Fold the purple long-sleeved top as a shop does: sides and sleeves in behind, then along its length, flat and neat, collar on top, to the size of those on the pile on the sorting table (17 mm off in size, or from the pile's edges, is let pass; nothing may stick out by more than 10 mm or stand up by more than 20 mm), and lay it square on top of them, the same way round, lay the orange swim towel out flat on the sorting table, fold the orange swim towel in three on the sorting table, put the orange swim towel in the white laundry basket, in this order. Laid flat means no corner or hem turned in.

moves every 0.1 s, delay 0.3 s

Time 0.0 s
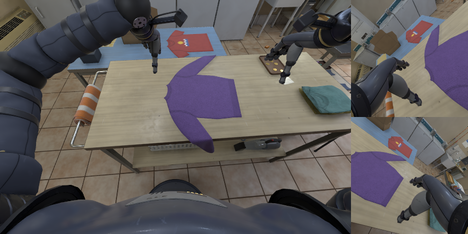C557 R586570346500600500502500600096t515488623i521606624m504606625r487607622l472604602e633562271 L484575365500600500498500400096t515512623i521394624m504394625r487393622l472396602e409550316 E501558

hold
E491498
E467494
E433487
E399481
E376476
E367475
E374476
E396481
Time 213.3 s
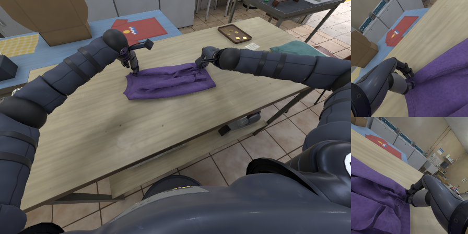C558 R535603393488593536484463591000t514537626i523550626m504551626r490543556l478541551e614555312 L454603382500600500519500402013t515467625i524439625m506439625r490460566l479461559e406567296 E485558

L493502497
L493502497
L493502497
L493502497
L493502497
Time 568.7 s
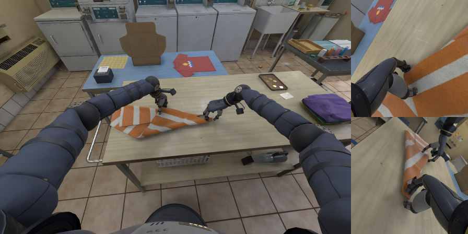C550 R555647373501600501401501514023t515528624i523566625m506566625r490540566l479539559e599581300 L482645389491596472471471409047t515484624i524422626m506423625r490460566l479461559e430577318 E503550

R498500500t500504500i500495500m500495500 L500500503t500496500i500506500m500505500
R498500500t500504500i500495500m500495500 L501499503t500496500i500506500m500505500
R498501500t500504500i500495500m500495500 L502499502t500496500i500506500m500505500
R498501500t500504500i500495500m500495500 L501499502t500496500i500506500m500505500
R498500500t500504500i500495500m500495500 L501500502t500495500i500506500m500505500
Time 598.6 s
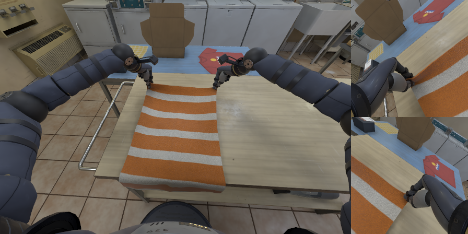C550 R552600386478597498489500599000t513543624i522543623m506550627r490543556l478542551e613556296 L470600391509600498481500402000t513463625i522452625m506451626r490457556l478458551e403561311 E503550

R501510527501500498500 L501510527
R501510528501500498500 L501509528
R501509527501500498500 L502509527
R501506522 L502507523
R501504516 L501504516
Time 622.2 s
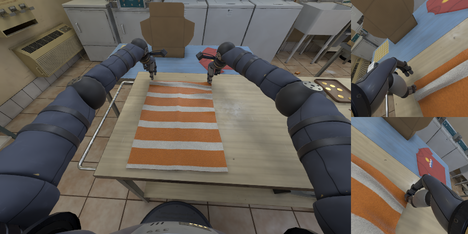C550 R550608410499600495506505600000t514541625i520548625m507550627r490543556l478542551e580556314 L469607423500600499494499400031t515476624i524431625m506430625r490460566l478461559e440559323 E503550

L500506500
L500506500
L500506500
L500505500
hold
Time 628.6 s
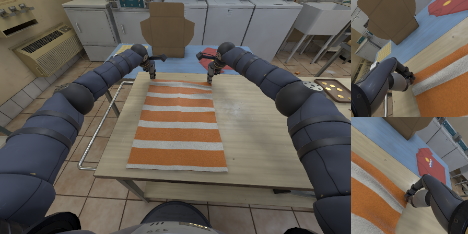C550 R550608410499600495506505600000t514541625i520548625m507550627r490543556l478542551e580556314 L469608421500600506495506400000t515455622i524452625m505455623r490457556l478458551e430562322 E503550

L501500500499500500500t501490495i500510496m499502498r500500499
L504500500t499502499i499498500m500493501r500501502l501502502
L506500501498501500500t499515501i501487501m500484502r500502506l501502505
L507501501496501500500t499520502i502483502m500483503r500502509l501502506
L506503501496500500500t499517502i501487500m500485502
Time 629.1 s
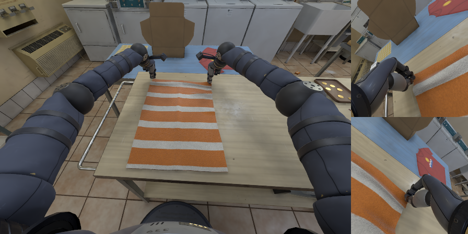C550 R550608410499600495506505600000t514541625i520548625m507550627r490543556l478542551e581556314 L469608421500600506495506400000t515454622i524450625m504454623r490457555l478458550e431562322 E503550

L504505500497500501500m501493501r500501504
L501506500t500502501i499499499r500500502l500500502
L501506500r500500502
L500506500l500500502
L500503499t500499500
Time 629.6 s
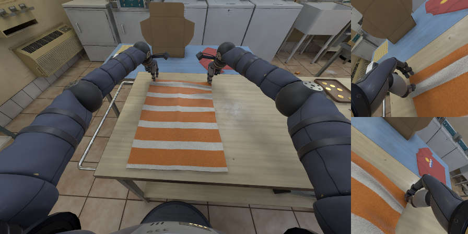C550 R550608410499600495506505600000t514541625i520548625m507550627r490543556l478542551e580556314 L472609421500600500494500400024t514473623i525434626m505434626r490460564l479460556e437561323 E503550

Lt501499500i500501500m501501499
Ll500501501
hold
hold
L498502501502500499500
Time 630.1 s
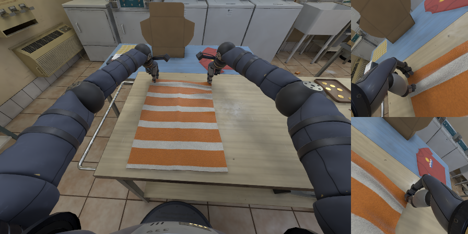C550 R550608410499600495506505600000t514541625i520548625m507550627r490543556l478542551e580556314 L472611421500600500494500400025t515473624i524433626m506434626r490460566l479460559e438562323 E503550

L498504502504500499500
L498504501
hold
hold
hold
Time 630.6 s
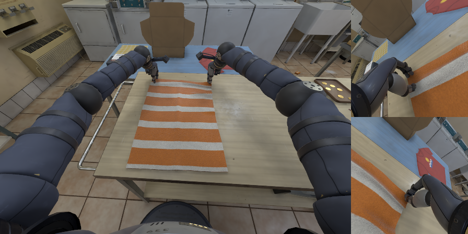C550 R550608410499600495506505600000t514541625i520548625m507550627r490543556l478542551e581556314 L472612421500600503494503400023t515473624i524434626m507435625r490460566l479461559e436563322 E503550

L500500500
L500501500
L500502500
L500504500
L500505500
L500505500t500499500
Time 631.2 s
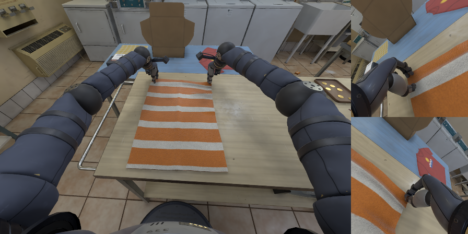C550 R550608410499600495506505600000t514541625i520548625m507550627r490543556l478542551e581556314 L471612421500600503494503400023t515473624i524434626m507435625r490460566l479461559e436563322 E503550

L500506500
Li499500500m499499501
hold
hold
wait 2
Li500500499
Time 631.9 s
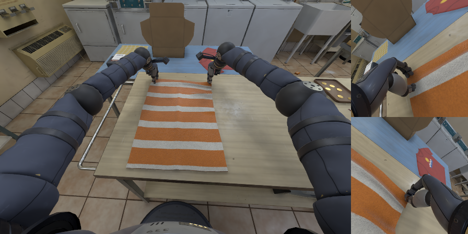C550 R550608411499600495506505600000t514541625i520548625m507550627r490543556l478542551e580556315 L472613422501600504494504400023t514472624i523434625m506434625r490460566l479461559e436564323 E503550

hold
Lt501499501m501499500
Li501500500
Lt501495500i501503501m500505500
Lt500494500
Lt500493499i500504500m500505500
Lt500494500i499506500m500505500
Lt500494500i500506500m500505500
Li500505500m500505500
Lt501493500i500506500m500505500
Lt501492499i500506500m500505500
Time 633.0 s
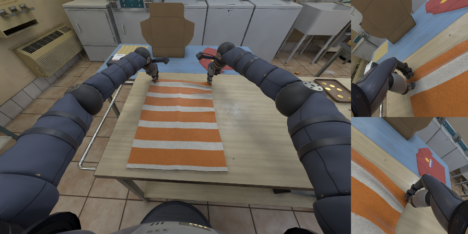C550 R550608411499600495506505600000t514541625i520548625m507550627r490543556l478542551e580556315 L472613422501600504494504400013t514467625i524438626m506440625r490460566l479461559e436564323 E503550

Lt501497499i500506500m500505500
L499506501i500507499m500506500
Li499507498m500501499
Lt502483495i498506497m499505497r500500499l500500499
L499506499t503472490i497509495m499509494r500500497l501500497
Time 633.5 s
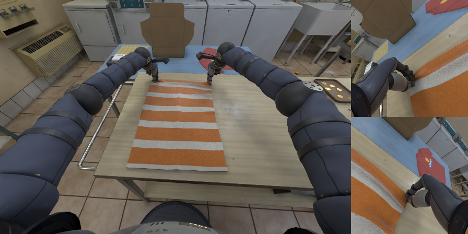C550 R550608411499600495506505600000t514541625i520548625m507550627r490543556l478542551e580556315 L472613422501600504494504400004t514465626i524446626m506446626r490460566l479461559e436564323 E503550

Lt504464485i496513494m499514492
L499506500r500500497l501499497
Li495513494r500500497l501499497
Lt504470486m503510495r500500497
L500506500m503509495r500500497l500500498
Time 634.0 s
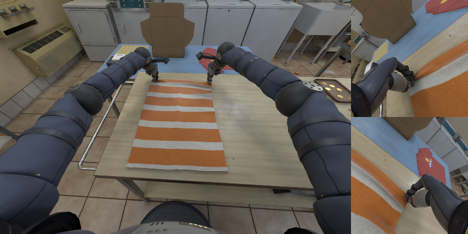C550 R550608411499600495506505600000t514541625i520548625m507550627r490543556l478542551e581556314 L472613422501600504494504400000t514462625i525449625m505447625r490460564l479461557e436564323 E503550

Lr500500497l500500498
Ll500500498
Lr500499498l500499498
Lr499499498
hold
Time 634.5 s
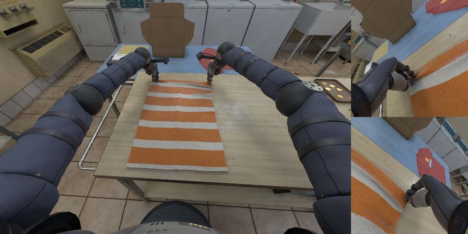C550 R550608411499600495506505600000t514541625i520548625m507550627r490543556l478542551e580556315 L472613422501600504494504400000t515460625i527449625m503450624r491460559l479460553e436564323 E503550

Lr499499499l500499499
L499507501
Lr500498499
L500506500
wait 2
L500507500
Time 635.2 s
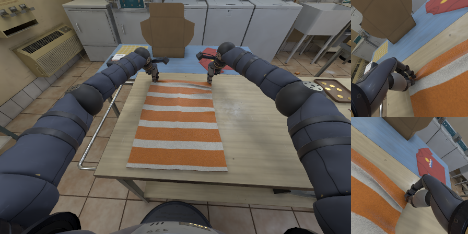C550 R550608411499600495506505600000t514541625i520548625m507550627r490543556l478542551e580556315 L471613422501600504494504400000t515460625i527449625m504450624r490458557l478458551e436564323 E503550

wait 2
R500499501 L500504499
R500498501 L499500498498499500500
R499496500 L499496497497499500500
R499494499500500499500 L500491495497500501500
R500492498 L500487494497500501500
